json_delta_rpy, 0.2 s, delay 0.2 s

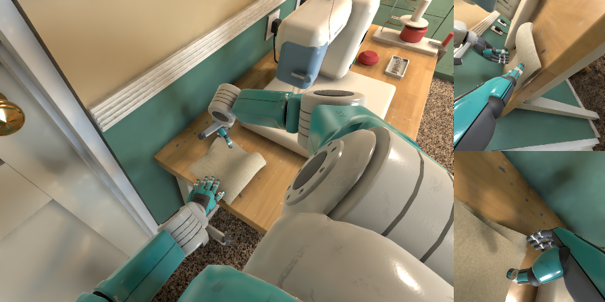R 312 -390 788, -31 -2 -95, 84 -48 -26, 48, tips 10 2 82, 14 60 83, 3 60 83, -8 59 81, -18 59 72. L 244 -221 754, 12 -11 -99, -34 93 -14, 20, tips 37 -68 49, 17 -95 64, 3 -101 68, -12 -95 65, -26 -81 56. Head -55 52. Camera 81 -65 1253, 35 -50 -79, -82 -57 0

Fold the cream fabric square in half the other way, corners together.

{"right": {"position": {"x": 0.1, "y": 0.6, "z": -1.9}}, "left": {"position": {"x": -0.3, "y": 0.8, "z": -0.9}, "grip": 0.30}}
